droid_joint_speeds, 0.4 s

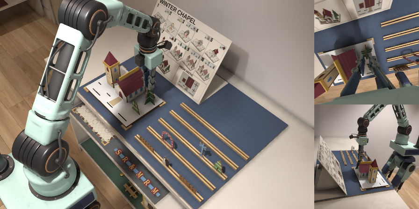R joints -16 36 2 96 -1 48 19, 528 157 956, -1 0 -100, 0 -100 0, 15. Torso joints 399. Base. Camera -45 -543 1914, 42 48 -77, 75 -66 0

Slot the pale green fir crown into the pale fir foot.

[0.00, -0.12, -0.02, -0.04, 0.02, 0.17, 0.06, 0.84, 0.000, 0.000, 0.000, 0.000]
